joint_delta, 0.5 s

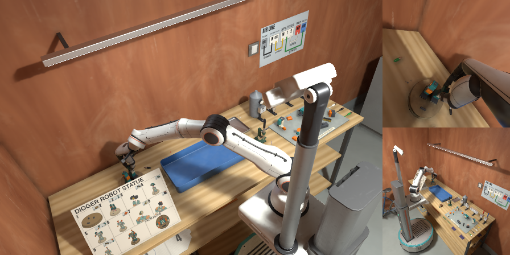R joints -33 54 61 -25 34 16, 763 450 123, 0 0 -100, 94 35 0, 5, tips 22 49 176, 22 86 178, 9 64 89, -15 61 79, -31 60 72. Torso joints 557. Base. Camera -339 650 1251, 66 -37 -65, -58 -81 -12

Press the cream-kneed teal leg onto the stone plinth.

R500508503497488511495t502522493i503479493m500500500r500500499l501500500
